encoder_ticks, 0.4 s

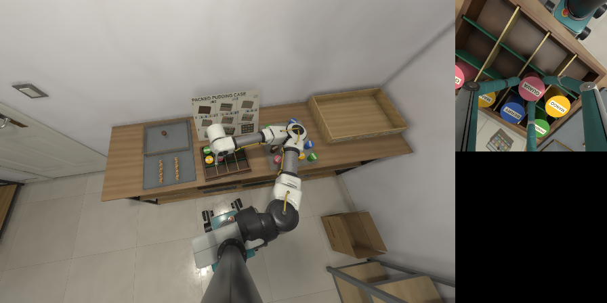R joints 84 42 -79 133 86 -98 -1, 450 -89 69, 0 0 -100, 0 100 0, 49, tips 0 -30 199, 28 16 199, -26 16 199. Torso joints 299. Base. Camera 100 -26 980, 37 -12 -92, -32 -95 0
3001,2529,1144,3559,3028,934,2042,49,0,-30,199,28,16,199,-26,16,199,299,0,0,2048

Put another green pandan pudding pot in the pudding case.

3028,2614,1190,3580,3092,912,2004,59,0,-35,199,31,18,199,-31,18,199,299,0,0,2048
